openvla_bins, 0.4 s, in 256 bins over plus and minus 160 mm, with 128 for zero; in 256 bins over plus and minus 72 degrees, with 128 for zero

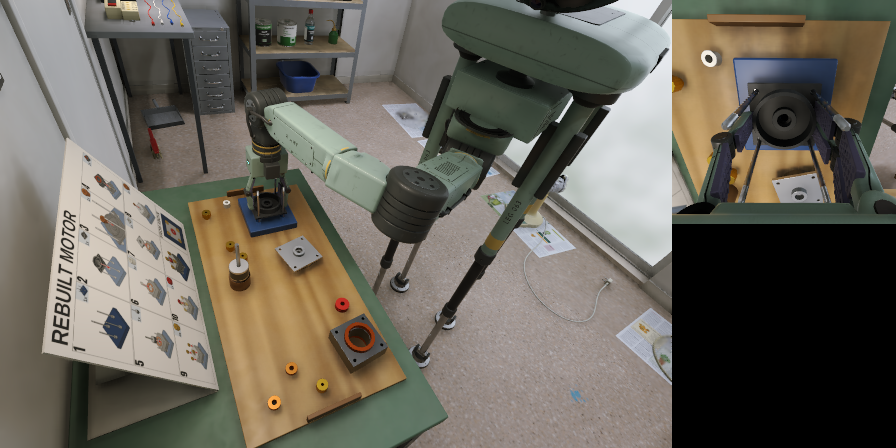R -173 -60 866, -14 71 69, 90 -20 39, 67. Base. Camera 646, 14 -71 -69

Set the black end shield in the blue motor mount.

128 128 128 128 128 128 165 128 128 128
